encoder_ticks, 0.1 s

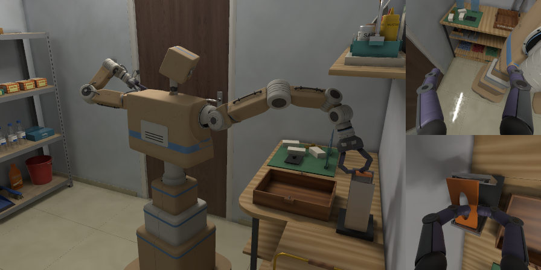R joints -4 123 -37 59 -59 26 -41, 158 -843 1010, -6 -41 -91, -30 88 -38, 10, tips 0 -13 131, 0 13 130. L joints 89 123 -33 126 -77 75 166, 167 365 1157, 36 -72 -60, -86 -50 7, 126, tips 0 75 146, 0 -74 147. Torso joints 440. Base. Camera -1068 -1110 1554, 72 61 -33, 64 -76 -1
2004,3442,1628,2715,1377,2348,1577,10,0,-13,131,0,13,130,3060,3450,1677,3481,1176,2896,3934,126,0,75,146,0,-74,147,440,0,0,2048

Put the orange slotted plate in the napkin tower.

2025,3405,1620,2747,1396,2292,1599,0,0,-9,128,0,9,128,3060,3450,1677,3481,1176,2896,3935,126,0,75,146,0,-74,147,440,0,0,2048
